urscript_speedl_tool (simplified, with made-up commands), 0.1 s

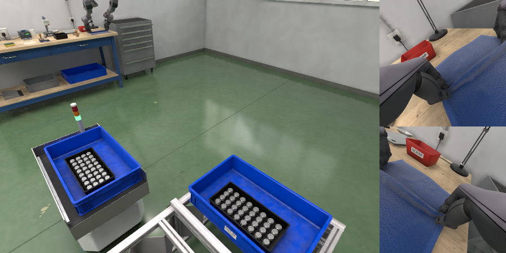R -1281 631 3546, -14 98 -10, -75 -4 66, 3, tips 15 34 126, 21 51 126, 5 52 126, -11 49 122, -28 49 110. L -1461 631 3402, 14 98 12, 47 4 -88, 5, tips 15 -31 125, 21 -50 125, 5 -53 126, -11 -48 121, -28 -49 109. Base. Camera 1046, 0 56 83, 100 0 0

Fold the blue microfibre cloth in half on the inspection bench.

right: speedl(in_tool([0.002, 0.000, -0.009, 0.00, 0.00, 0.00]), a=5)
right: rq_move(255)
right: set_thumb([0.005, 0.051, -0.012])
right: set_index([0.002, -0.017, -0.012])
right: set_middle([0.000, 0.000, 0.000])
right: set_ring([0.000, 0.000, 0.000])
right: set_little([0.000, 0.000, 0.000])
left: speedl(in_tool([0.000, 0.000, 0.000, 0.00, 0.00, 0.00]), a=5)
left: rq_move(255)
left: set_thumb([0.000, -0.017, -0.006])
left: set_index([0.000, 0.000, 0.000])
left: set_middle([0.000, -0.017, -0.001])
left: set_ring([0.000, 0.000, 0.000])
left: set_little([0.000, 0.000, 0.000])
set_base([0.000, 0.000, 0.00])
